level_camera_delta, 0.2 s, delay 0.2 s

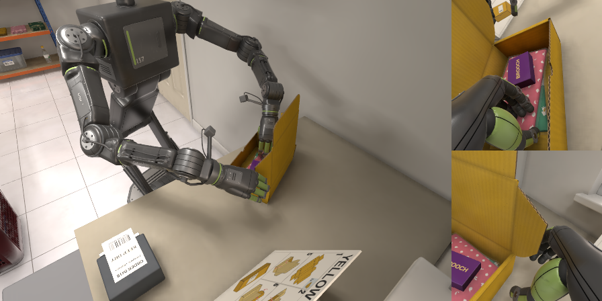R 76 550 451, 32 87 37, 93 -21 -32, 52, tips 15 14 125, 20 83 125, 4 79 125, -12 80 121, -28 82 109. L 138 618 680, -5 100 2, 6 -2 100, 23, tips 15 -27 124, 21 -65 125, 4 -65 125, -13 -68 122, -28 -70 109. Base. Camera 1460, 0 67 74, 100 0 0

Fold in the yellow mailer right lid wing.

R492497521487499495498t500500500i502494500m500500500r500500500l500500500 L500514504503500500514t500500500i500487502m499487504l500500500 B500500500
